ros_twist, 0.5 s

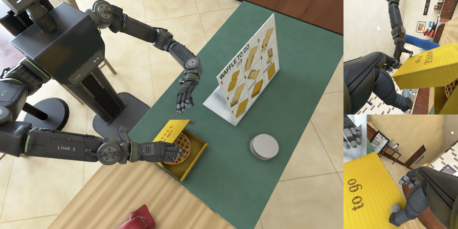R 658 -91 200, 33 27 -91, 69 58 42, 60, tips 12 9 91, 17 75 106, 3 89 105, -10 83 102, -20 66 88. L 605 95 155, 62 -63 -47, 19 69 -69, 67, tips 13 -10 91, 17 -88 105, 4 -90 106, -10 -90 102, -24 -88 86. Base. Camera 796 -167 826, -31 29 -91, 80 59 -8

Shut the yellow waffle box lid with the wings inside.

right_twist: {linear: {x: 0.000, y: -0.001, z: 0.000}, angular: {x: 0.00, y: 0.00, z: 0.00}}
right_gripper: {position: 0.060}
right_thumb: {thumb_x: 0.000, thumb_y: 0.000, thumb_z: 0.000}
right_index: {index_x: 0.000, index_y: 0.000, index_z: 0.000}
right_middle: {middle_x: 0.000, middle_y: 0.000, middle_z: 0.000}
right_ring: {ring_x: 0.000, ring_y: 0.000, ring_z: 0.000}
right_little: {little_x: 0.000, little_y: 0.000, little_z: 0.000}
left_twist: {linear: {x: 0.029, y: -0.037, z: -0.022}, angular: {x: 0.00, y: 0.00, z: 0.00}}
left_gripper: {position: 0.066}
left_thumb: {thumb_x: 0.000, thumb_y: 0.000, thumb_z: 0.000}
left_index: {index_x: 0.000, index_y: 0.000, index_z: 0.000}
left_middle: {middle_x: 0.000, middle_y: 0.000, middle_z: 0.000}
left_ring: {ring_x: 0.000, ring_y: 0.000, ring_z: 0.000}
left_little: {little_x: 0.000, little_y: 0.000, little_z: 0.000}
cmd_vel: {linear: {x: 0.000, y: 0.000}, angular: {z: 0.000}}
